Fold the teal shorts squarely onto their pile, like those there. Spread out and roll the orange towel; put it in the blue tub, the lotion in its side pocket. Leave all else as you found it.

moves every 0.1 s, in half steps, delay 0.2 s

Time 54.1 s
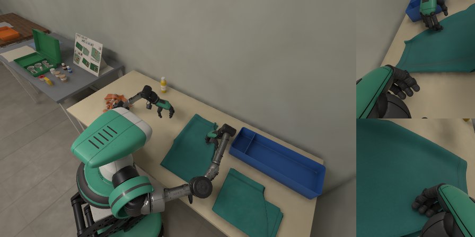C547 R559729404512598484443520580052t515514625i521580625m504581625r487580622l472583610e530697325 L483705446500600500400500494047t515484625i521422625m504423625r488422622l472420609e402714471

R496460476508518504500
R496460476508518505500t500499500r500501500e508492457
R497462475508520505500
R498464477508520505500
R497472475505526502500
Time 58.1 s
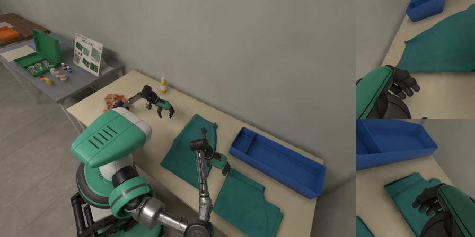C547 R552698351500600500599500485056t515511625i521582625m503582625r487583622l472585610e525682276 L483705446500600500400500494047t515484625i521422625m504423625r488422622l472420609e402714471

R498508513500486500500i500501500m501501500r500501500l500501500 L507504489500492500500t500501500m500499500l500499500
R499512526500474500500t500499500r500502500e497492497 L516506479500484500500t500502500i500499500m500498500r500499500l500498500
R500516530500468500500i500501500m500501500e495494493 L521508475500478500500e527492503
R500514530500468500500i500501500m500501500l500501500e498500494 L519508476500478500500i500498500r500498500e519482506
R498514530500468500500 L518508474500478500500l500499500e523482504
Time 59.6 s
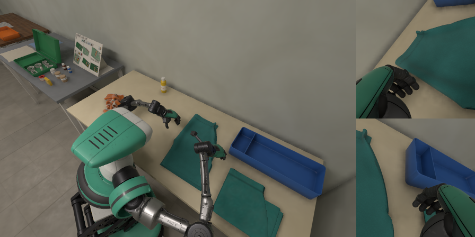C547 R552708371500600500584500554061t515509625i521585625m504585625r487586622l472588610e525685276 L496711431500600500414500449056t515489625i521418625m503417625r487417622l472415609e420701472

R500516530500470500500t501498500i500501500m500501500r500501500 L519510476500480500500t500502500i500498500m501498500r500498500l500498500e537472491
R501522527501472502500m500501500 L519516476500482500500e535474490
R502528523501478502500t500498500i500502500m500502500r500502500l500501500 L519522476500484500500t500503500i499498500m500498500r500498500l501498500e530476489
R501532521500480500500 L517526477498484501500m500498500r500498500e528478488
R499532522500480500500t500498500i500502500r500502500l500502499 L517526477498484501500t500503500i500497500m500497500r500498500l500498500e529478487
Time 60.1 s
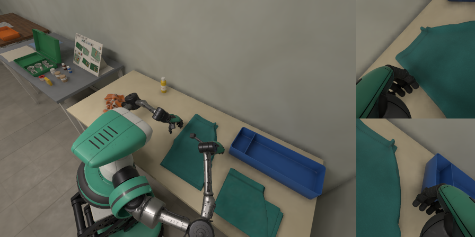C547 R553713379499600499568501573065t515507625i521586626m504587625r487587622l473589609e527687279 L501715425500600500425500434061t515491625i521415625m504415625r487415622l472412609e429694469

R499532522500482500500m500501500 L517526477498484501500r500498500e531476485
R501534521500482500500i500502500m500502500 L519526476501486502500t500503500i500497500m500497500r500497500l500498499e532476484
R502530523500482500500m500501500 L519524476501486502500l500497499e532474482
R501530521501482502500r501501500l499504499 L515524477500486500500e528478483
R500518513500488500500 L510516486500490500500e517486489
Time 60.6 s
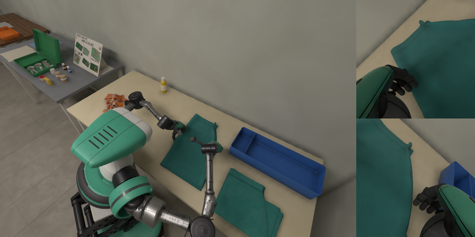C547 R553722384499600498554502584069t515505625i521589626m504589625r487589622l473587610e528690282 L506722419499600499434499425069t515495625i521412625m504411625r487411622l473412609e437688465

R499508504
hold
hold
R499502498 L498502501
R496514499 L496514501
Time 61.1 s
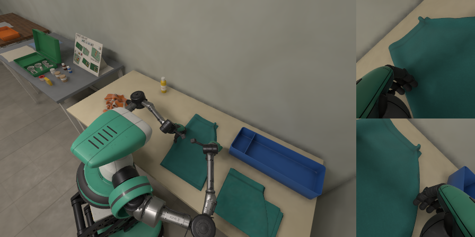C547 R553724386499600498550502587069t515505625i521589626m504589625r488590622l472591608e528691283 L507724417499600499438499422069t515495625i521411625m504411625r487411622l473409609e440686464

R492528501 L496528499
R492534503 L496534499
R496530501 L498530501
R498520501 L500520500
R499512498 L500512500
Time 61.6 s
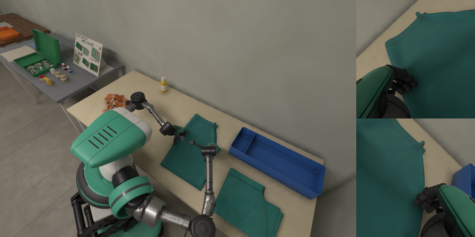C547 R552731386499600498550502587069t515505625i521589626m504589625r488590622l472591608e528693283 L506730417499600499438499422069t515495625i521411625m504411625r487410622l473409609e439689464

R499508498 L497510499498500501500
R500510500
R500510500t500499500i499499500 L500508500
hold
L500506500m500500501
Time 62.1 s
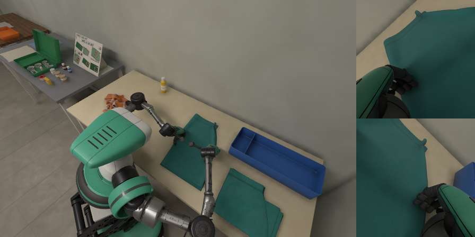C547 R551732386500600499550501587069t515505625i521590625m504589625r488590622l472591608e528694282 L506731417500600500438500422070t515495625i521411625m504411625r487410622l473409609e439690465

Li501499501
Ri500499500 L500508500
Rt500499499
Ri500498500 L500506500
Rt500501500i500496500m500497501r500498500l500498501 Lt500498500m500503501r500502500l500502501
Rt501509500i500495500m500497500r500494500l500494501 Lt500493500i500501500m500502500r500505500l500504501
R500508500t501523499i500488500m500493500r500493500 L500508500t501474498i500511500m500507500
Rt502532495i499483499m500491499l500496500 Lt503458491i499521498m500513498l500503500
Rt501523496m500491499r500495500l500495500 L500506500t504460488i499525497m500516498r500505500l500505500
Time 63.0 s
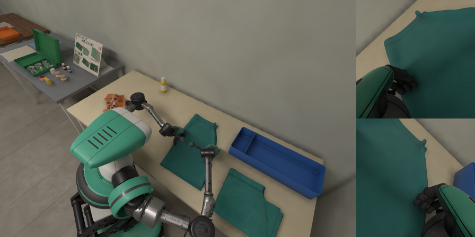C547 R551732386500600499550501587064t515509624i521588625m504588625r488586622l473587610e528694282 L506731417500600500438500422065t515491625i521412626m504411625r487414622l473412609e439690465

Rt501510498i500489499m500492500r500491500l500491500 Lt502476491i500522496m500516498r500510500l500509500
Rt500500501i500493500m500494501r500490500 Lt500494498m500511499r500511500l499508500
Rt499494502i500498500m500498501r499496500l500497500 L497506499t499507504i500504499m500503501r500505500l500505500
Rt499486503i500505501m500504501r499504500l500504500 Lt498523507i500494501m500493502r500497500l500497500
Rt499481503i500509501m500507501r500508500l500507500 Lt497532507i500486502m500487502r500493500l500493500
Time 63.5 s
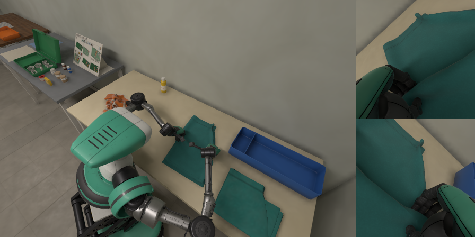C547 R551732387500600499550501587026t516532622i521573625m504575625r488574622l472577610e528694282 L507731417500600499438499422006t518453617i521433624m504432623r487425622l472422610e439690465

Rt499483502i500509501r500507500l500506500 Lt498529504i500485501m500487501r500494500
Rt499486500i500508500m500506500 L501506502t499522501i500487501m500489501
Rt499489499i500506500 Lt499515500i500490500m500492501
Ri500505500m500503500 Lt499510499i500492500m500494501
Rt500501500i501500500m500498500r500498500l500499500 Lt500498500i500498500m500500501r500502500l500501500
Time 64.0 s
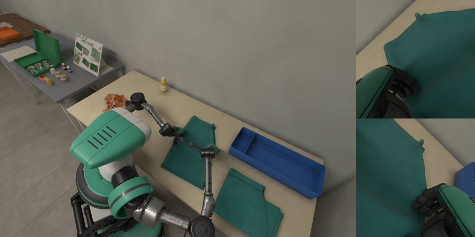C547 R551732386500600499550501587054t515512624i521581625m504582625r487582622l472584610e528694282 L506731417500600499438499422055t515490624i521420625m504419625r487418622l472416610e439690465

Rt501510500i500497500m500499500r500495500l500495500 Lt501482499i500507500m500503500r500505500l500505500
Rt502526497i500488499m500494499 Lt502465495i500517498m500508499
Rt503539490i500480497m500490498 Lt504454486i500525495m500512497r500504500l500504500
Rt504541486i500476495m500487498r500496500l500496500 Lt503465487i500523495m500513498r500507500l500506500
Rt502523492m500489499r500492500l500492500 Lt501485495m500510499r500510500l500510500
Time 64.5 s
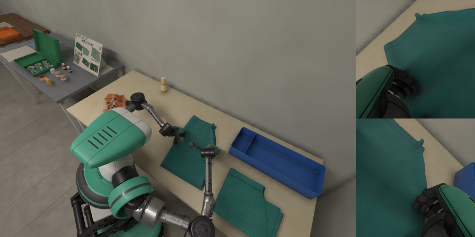C547 R551732386500600499550501587037t516525623i521576625m504578624r487578622l472579610e528694282 L506731417500600499438499422029t516470622i521428624m504424624r487423622l472421610e439690465

Rt500503500i499490498m500493500r500490500l500490500 L500504500t500501503i499508499m500506501r500510500l500511500
R499508498t499495504i499493500m500496501r500491500l500491500 L500506500t499507504i499505500m500503501r500509500l501509500
Rt498492504i500496500m500498501r500493500l500494500 Lt499509504i500504500m500502501r500506500l501506500
Rt499492504i500497500r500495500l500496500 L497508499t498509504i500502500r500505500l500504499
R502510499t499494502i500498500l500497500 Lt499507503
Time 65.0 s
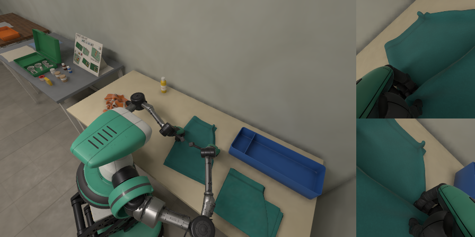C547 R551732386500600499550501587007t517543619i521564624m504567624r487566622l472568610e528694282 L507731417500600499438499422006t517457619i521438624m504435624r487436622l473434610e439690465

Rt499492502i500501501m500501501r500501500l500501500 Lt499508502i500497501m500497501r500498500l500498500
Rt499487502i500507501m500505501r500508500l500508500 Lt499513502i500492501m500493501r500491500l500491501
Rt499484502i500511501m500508501r500511500l501510500 Lt499515502i500488501m500491501r500490500l500488500
R501508497t499485502i500511501m500508501r500509500l501509499 Lt499513501i500488501m500491501r500490500l500490500
Rt500488502i500510501m500507501 Lt499510501i500490501m500493501
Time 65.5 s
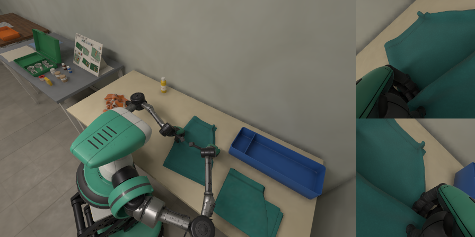C547 R551732386500600499550501587021t515531623i521565624m504568624r487568622l472570610e528694282 L506731417500600499438499422022t516471623i521435624m504433624r487433622l472431610e439690465

Rt500490501i500508501m500505501 Lt499508501i500492501m500494501
Ri500507501 Lt500506501i500492502m500495502r500498500
Rt500499501i500501501m500499501r500498500l500498500 Lt500500501i500497501m500500501r500501500l500502500
Rt501512499i500496500m500498500r500495500l500495500 Lt501492499i500501500r500505500l500505500
Rt502527493i500488497m500494498 L503508501t502479495i500508498m500504499
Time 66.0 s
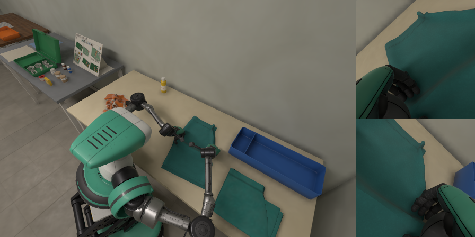C547 R551732386500600499550501587042t515518624i521575625m504575625r487574622l473576609e528694282 L506731417500600499438499422041t515482624i521427625m504426625r487425622l472424610e439690465

Rt504539486i499481495m500490497r500497500l500497500 Lt503468490i500514497m500507498r500504500
R500508500t503529489m500491498r500497500l500497500 Lt503469489i500516496m500508498r500503500l500502500
Rt501512496i500490498r500496500l500496500 L498506501t502478490i500514496m500508498r500504500l500504500
Rt500505499i500491499r500495500l500495500 Lt501488495m500506499r500504500l500505500
R502508499t500503500i500492499m501496500r500496500l500496500 Lt501491497i499511498m500505500r500504500l500505500
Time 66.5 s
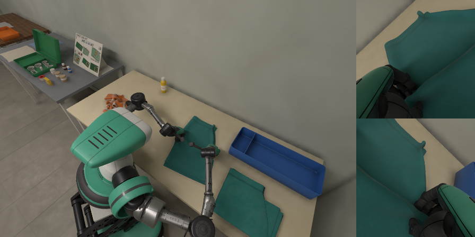C547 R551732386500600499550501587005t517546618i520565623m504566623r487568622l473570609e528694282 L507731417499600499438499422004t517454618i521436623m504433623r487432622l472429610e439690465

Rt499499501i500494499r500496500l500496500 L500508500t500496499i499509498m500504500r500503500
Rt499497502i500496500m500498501r500496499l500497500 Lt499500501i500507499m500503500r500504500l500503500
Rt499497502l500497500 Lt499501501i500505499r500504500l500503500
Rt499497501 Lt499502502
Rt500501500i500496499m500498500r500498500l500498500 Lt499499500i500505499l500502500
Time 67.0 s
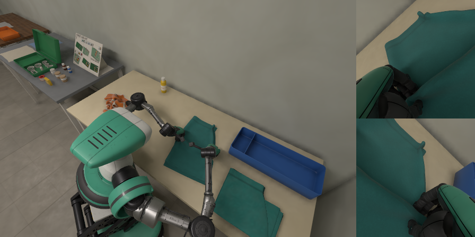C547 R552732386500600499550501587007t516542621i521563625m504565625r487562622l472564609e528694282 L507731417500600499438499422005t517456620i521438624m504436624r487438622l472436610e439690465

Rt501509497i500492498m500496499 L497508499t501488495i500511497m500505499
Rt502517493i500487496m500494498 Lt503476488i499517494m500508498
R499508498t504529484i499480492m500490496r500499500l500499500 Lt503472484i499520492m500510497
Rt504532481i499478491m501489495r500498500 Lt504471483i499521491m501511496r500502500l500501500
Rm501489495l500499500 L498508501i499522491m501512496r500503500l500502500
Ri499477490m501488495 Lt504472483i499523491
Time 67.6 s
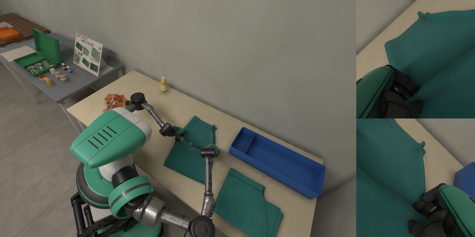C547 R551732386500600499550501587003t517544621i521562625m504563625r487559622l472561609e528694282 L507731417500600499438499422001t517454620i521439624m504437624r487440622l472439610e439690465

Rt504531481r500498500l500498500 L500508500t504472482m500513495r500503499l500502500
Rm500487495 Lt505471482i501524490
Ri492479491 Lm501513495r500503499l500502500
L498508501
Rt502532480m500487495r500498500 Lt502469481m501513495
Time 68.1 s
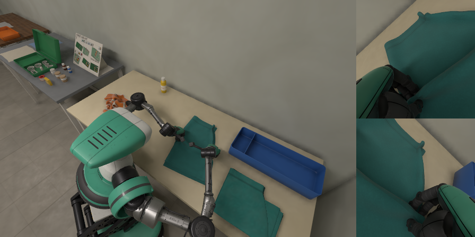C547 R552732386500600499550501586002t519544621i529560624m505562625r487558622l472559609e528694282 L507731417500600499438499422000t520454620i526440625m504439625r487443622l472442610e439690465

Ri492478491l500499500 Lr500502500l501501500
L500508500
Rt503532480i495476490m501487495 Lt501469480i492524489m500514494l500502500
Lr501502500
Li493525489
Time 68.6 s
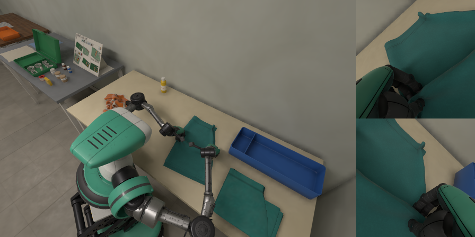C547 R551732386500600499550501587002t516545621i518562625m504561625r487556622l472558609e528694282 L507731417500600499438499422000t520454621i527439625m504439625r487445622l473443610e439690465

Ri504475490l500499500
R502506499t505532480r501499499 L498506501
R502496499 L498496501t503469480e500484500
R500484500t503533479m500487494r500499500 L498484501i497526488e496466501
R500474500m500486494r500499500 L498474501e497452497
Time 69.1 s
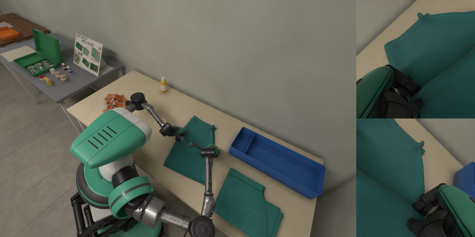C547 R552732386500600499550501587002t519544621i523561626m505561625r488555621l472557609e528694282 L507730417499600499438499422000t518453621i522439626m504440625r488446622l472445610e439689465

R498466501502500499500i496475489l500499500 L500466500m501513494e496450495
R500466500t502534479r500499500 L500468500502498499500
R500468500500502500500 L500468500
R500468500i497474488 L500468500e497474497
R500466500502500499500i497473488r500499500 L500466500e492460496
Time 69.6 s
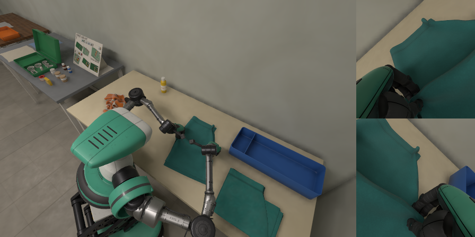C547 R552724386500600499550501586001t519545621i522562626m504560625r488554622l472556609e528692283 L506723417499600500438499421000t518453621i522439626m505441625r488446622l472445610e438679464

R502462499506500498500 L500462500504500499500e497464492
R503460501508500497500 L501460502509500495500e497468492
R503454503511500494500 L503456503510500492500e495462491
R501454504511500494500 L501456504510500492500e491458493
R501458502511500494500 L501456502510500492500e490460491
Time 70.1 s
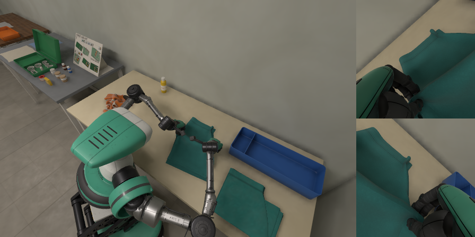C547 R552714387502600504551495586001t519545621i523562626m504560626r487554622l472556609e528689282 L507713417503600504438505421000t518453621i522439626m505441625r488446622l472445610e437670462

R501454502511500494500 L501454502510500492500e489456487
R501456502511500494500m500486494 L501458502510500492500e487458488
R503456503511500494500 L503456503510500492500e490466489
R503452503511500494500 L504452505510500492500e491474493
R501456502511500494500r500499500l500499500 L501456502508500493500e493478492
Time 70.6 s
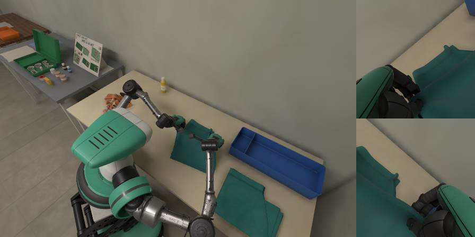C547 R553703388507599514550485585001t519545621i523562626m503560626r487554622l472556609e527687281 L508701419510599513439516422000t518453621i522439626m505441625r488446622l472445610e434659459

R501456502511500494500t502534478 L501456502510500492500
R503454501511500494500 L501456504510500492500
R503456503512500493500 L502456506512500491500
R504456505514500491500 L504454505512500491500
R504454505514500491500 L504454505514500491500
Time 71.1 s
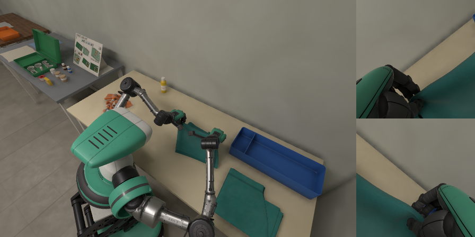C547 R554691389513596523549474583001t519545621i523562626m503560626r487553622l472555609e527685280 L509690420516596521440527424000t518453620i522439626m505441625r488446622l472445610e433655457

R504452505514500493500 L504454505513500489500
R504452505514500493500 L505454507513500489500
R504454505514500493500 L505454507513500489500
R504454505514500491500 L503454508513500489500e488478490
R503454508516500490500m502486493 L502454506513500489500
